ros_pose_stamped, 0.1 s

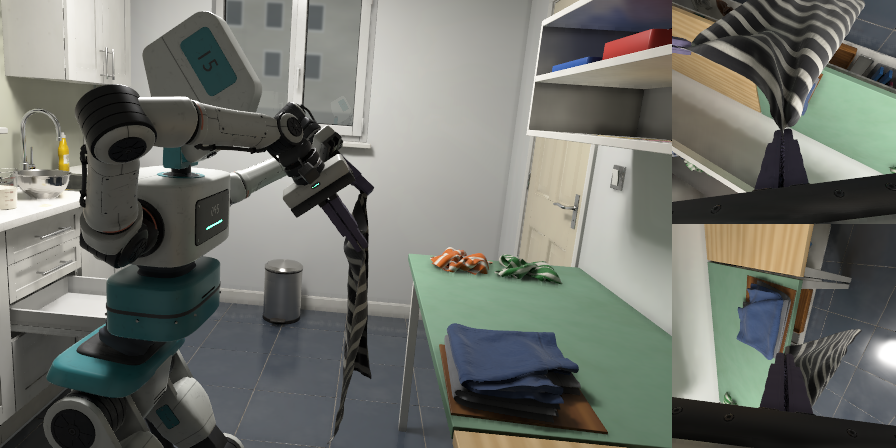R 480 -114 1111, 57 29 -77, -80 -6 -60, 2. L 470 143 1180, 79 -19 -59, -21 81 -55, 2. Base. Camera 552 -1119 1353, -12 97 -20, 99 13 7
right_pose: {position: {x: 0.4799, y: -0.1142, z: 1.1110}, orientation: {x: -0.715, y: 0.613, z: -0.130, w: 0.311}}
right_gripper: {position: 0.0019}
left_pose: {position: {x: 0.4696, y: 0.1432, z: 1.1805}, orientation: {x: -0.221, y: 0.863, z: -0.214, w: 0.400}}
left_gripper: {position: 0.0025}
base: {forward: 0.0000, left: 0.0000, turn_left: 0.000}

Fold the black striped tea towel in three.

right_pose: {position: {x: 0.4810, y: -0.1194, z: 1.1275}, orientation: {x: -0.694, y: 0.621, z: -0.193, w: 0.308}}
right_gripper: {position: 0.0000}
left_pose: {position: {x: 0.4710, y: 0.1451, z: 1.1727}, orientation: {x: -0.269, y: 0.855, z: -0.192, w: 0.398}}
left_gripper: {position: 0.0000}
base: {forward: 0.0002, left: 0.0000, turn_left: 0.000}
